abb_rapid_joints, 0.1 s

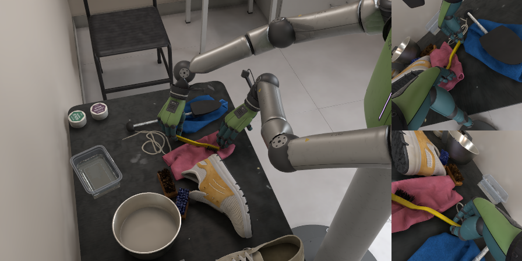R joints 58 20 -72 43 102 -53 -63, 646 -123 15, -6 3 -100, 37 93 1, 0, tips 15 36 125, 16 59 126, 6 43 74, -10 40 65, -21 39 59. L joints 54 -12 -95 68 27 -96 118, 452 -151 20, -6 -4 -100, -84 -54 7, 96, tips 15 12 123, 21 -106 124, 4 -106 125, -12 -107 122, -27 -102 103. Camera 462 805 1101, 9 -66 -75, -99 -13 0
T_ROB_R: MoveAbsJ [57.9,20.4,-72.1,42.7,102.0,-52.9,-63.0], vmax, fine, tool0;
T_ROB_R: g_MoveTo 0.0;
T_ROB_R: Set_thumb [15.0,36.1,125.0];
T_ROB_R: Set_index [15.7,58.5,125.7];
T_ROB_R: Set_middle [6.3,43.5,73.6];
T_ROB_R: Set_ring [-9.6,40.3,65.4];
T_ROB_R: Set_little [-21.3,38.9,58.8];
T_ROB_L: MoveAbsJ [53.8,-12.2,-95.2,67.7,26.9,-96.1,118.5], vmax, fine, tool0;
T_ROB_L: g_MoveTo 96.0;
T_ROB_L: Set_thumb [14.8,12.3,123.0];
T_ROB_L: Set_index [21.1,-105.8,124.1];
T_ROB_L: Set_middle [4.1,-106.3,125.1];
T_ROB_L: Set_ring [-12.5,-106.9,121.6];
T_ROB_L: Set_little [-27.4,-102.2,103.4];

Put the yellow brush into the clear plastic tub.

T_ROB_R: MoveAbsJ [57.9,20.2,-72.0,42.3,102.1,-53.0,-63.3], vmax, fine, tool0;
T_ROB_R: Set_thumb [15.0,44.1,123.0];
T_ROB_R: Set_index [16.7,50.5,123.7];
T_ROB_R: Set_middle [6.3,43.4,70.8];
T_ROB_R: Set_ring [-9.6,40.3,62.8];
T_ROB_R: Set_little [-20.2,38.6,56.2];
T_ROB_L: MoveAbsJ [53.4,-11.6,-94.7,67.4,27.6,-94.5,117.9], vmax, fine, tool0;
T_ROB_L: Set_thumb [14.9,12.4,123.3];
T_ROB_L: Set_index [21.1,-105.9,123.6];
T_ROB_L: Set_middle [6.1,-106.5,126.4];
T_ROB_L: Set_ring [-12.5,-106.3,121.8];
T_ROB_L: Set_little [-27.9,-104.4,101.9];
